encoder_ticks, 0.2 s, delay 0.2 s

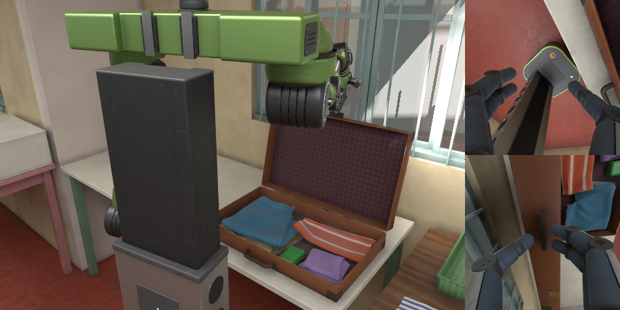R joints -10 73 35 -11 -72 -157, 839 -100 1247, -5 7 -100, -98 20 6, 22, tips 0 -20 145, 12 19 146, -12 19 146. L joints 9 -26 132 27 -92 128, 297 221 953, -18 9 -98, 64 -75 -18, 69, tips 0 44 145, 12 -43 147, -12 -42 146. Torso joints 739. Base. Camera -680 -507 1699, 79 47 -39, 50 -86 -2
1937,2879,2442,1925,1224,258,22,0,-20,145,12,19,146,-12,19,146,2152,1756,3548,2354,996,3500,69,0,44,145,12,-43,147,-12,-42,146,739,0,0,2048

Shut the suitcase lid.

1937,2872,2446,1925,1228,259,23,0,-20,145,12,19,146,-12,19,146,2152,1756,3548,2354,996,3500,69,0,43,145,12,-43,146,-12,-43,146,739,0,0,2048
